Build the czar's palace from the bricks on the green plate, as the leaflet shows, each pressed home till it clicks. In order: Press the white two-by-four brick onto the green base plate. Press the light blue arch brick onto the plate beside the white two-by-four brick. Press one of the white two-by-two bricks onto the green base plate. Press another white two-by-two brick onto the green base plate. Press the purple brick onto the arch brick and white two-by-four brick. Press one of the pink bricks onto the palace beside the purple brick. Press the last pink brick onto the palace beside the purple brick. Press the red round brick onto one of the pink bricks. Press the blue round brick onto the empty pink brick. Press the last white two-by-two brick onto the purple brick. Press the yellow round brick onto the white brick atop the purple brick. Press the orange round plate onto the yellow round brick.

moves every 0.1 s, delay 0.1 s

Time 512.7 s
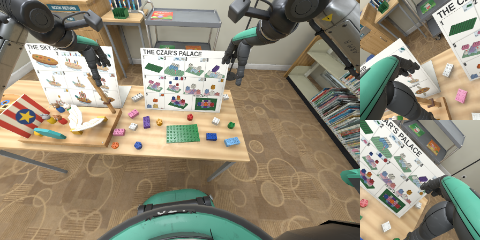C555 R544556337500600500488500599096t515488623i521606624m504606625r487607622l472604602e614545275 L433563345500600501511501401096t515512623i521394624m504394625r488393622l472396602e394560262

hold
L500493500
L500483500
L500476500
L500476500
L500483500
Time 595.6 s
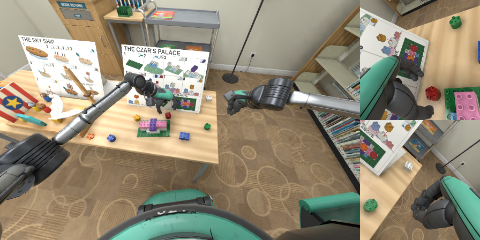C555 R557599329500600500502500600000t515541624i524550625m506550625r490541560l479540555e626533255 L487615348500600500411500455058t515490624i524417625m506417625r490460566l478461559e416573271

L499515500500502500500t500495500i500505500m500505500
L499521500t500495500
L500521500t500495500i500505500m500505500
L501517500t500496500i500505500m500505500
L500511499t500496500i500505500m500505500
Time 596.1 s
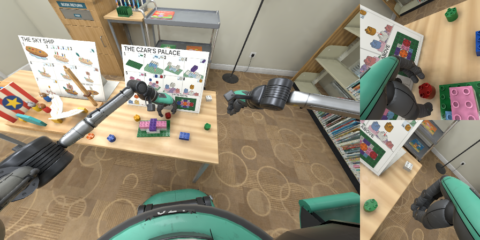C555 R558599329500600500502500600000t515541624i524550625m506550625r490541560l479540555e626533255 L487624348500600500410500456045t515484624i524424626m506424625r490460566l478461559e418576270

L500506500t500496500i500505500m500505500
Lt500496500i500505500m500505500
Lt500496500i500506500m500504500
Lt500496500i500506500m500504500
Lt500495500i500506500m500504500
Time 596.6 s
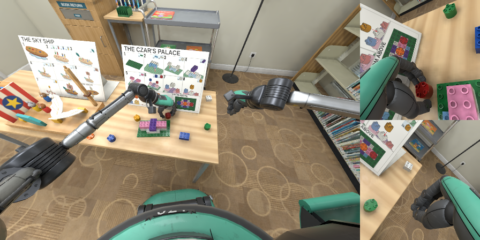C555 R558599329500600500502500600000t515541624i524550625m506550625r490541560l479540555e626533255 L487626348500600500410500456031t515478624i524433626m506431625r490460566l478461559e418576270

L499497499t500495500i500506500m500504500
L499486499t500500499i500501500m500504500
L497474498500501500500m500505500e491490503
L487465491500504500500t500497499i500504499m501500500
L474463482500507500500t501489499i499507499m500501499r500500499l501500499
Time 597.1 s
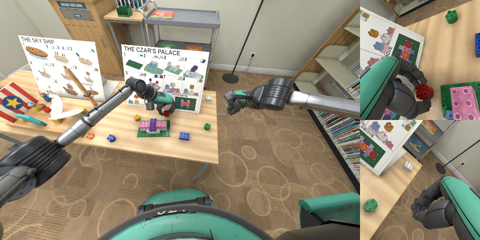C555 R557599329500600500502500600000t515541624i524550625m506550625r490541560l479540555e626533255 L484617346500600500409500459028t515478624i524435626m506436626r490460566l478461559e414573270

L461469473500510500500t501483497i499509498m500504498r500500497l501500497
L453478468499512500500t502480496i498511497m499507497
L452488466499512499500m500508497r500500497l501500497
L456497469499511499500i498512496r500500497l500500498
L469508478499507500500m500508497r500500497l500500498
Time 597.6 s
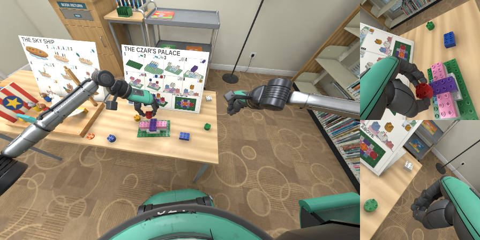C555 R558599329500600500502500600000t515541624i524550625m506550625r490541560l479540555e626533255 L463607331501600501403501476025t514475625i524436626m507435625r490460562l479461556e396569257

L483516488499504500500r500500497l500500498
L493513495
Lt503481495r500499497l500499498
L499500500499500501500
hold
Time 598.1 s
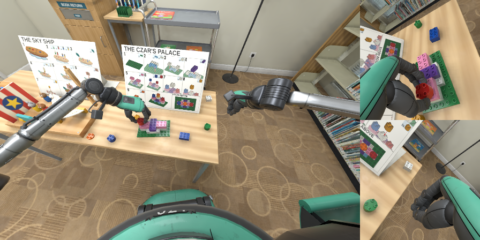C555 R558599329500600500502500600000t515541624i524550625m506550625r490541560l479540555e626533255 L458611328500600500402500480025t514475625i524436626m506436625r490459558l479460553e394569253

Lr499499499l500499499
L501500500500499500500
L502502501500496499500
L503503501499494498500r500499499l500499499
L502504501499495498500
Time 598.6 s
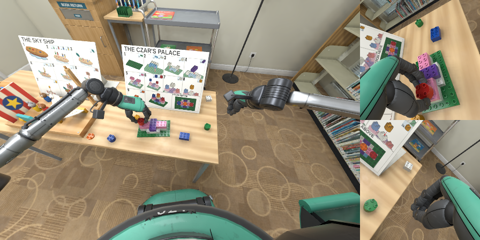C555 R558599329500600500502500600000t515541624i524550625m506550625r490541560l479540555e626533255 L459612328501600499403501475025t515475625i524436626m506436625r490458557l478458552e394570253

L501504501
L500504500
L500504500
hold
hold
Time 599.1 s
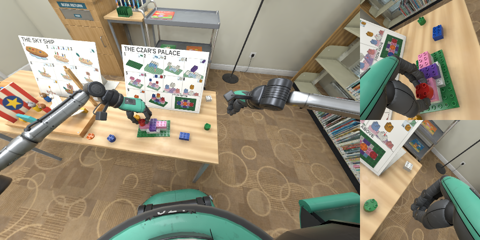C555 R557599329500600500502500600000t515541624i524550625m506550625r490541560l479540555e626533255 L459614329502600499404502473025t515475625i524436626m506436625r490458556l478458551e394570252

hold
L500503500t505470490i497517494m499512495
L500507499t507458481i496523490m499518491
L500509499t507457480i496524490m499518491r500499500
L500510500t507456480i496524490m499519491
L501509500
hold
